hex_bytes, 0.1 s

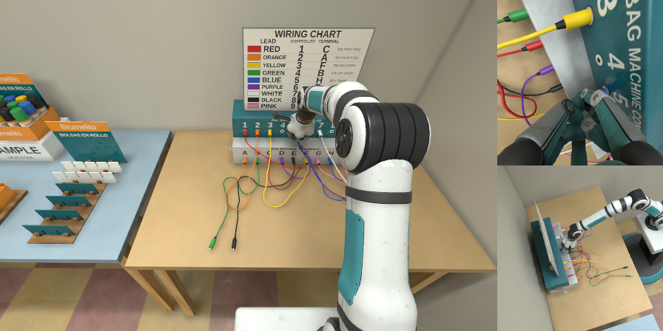R 193 586 740, 0 93 38, 95 -12 28, 14, tips 0 24 105, 5 -4 146, 2 9 146, 4 -11 125, 23 9 79. Base. Head 0 45. Camera 1557, 0 71 71, 100 0 0

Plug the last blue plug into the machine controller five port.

804801807800800800DBF80080A81982181980A8247E9800800800800800800800800800800800800
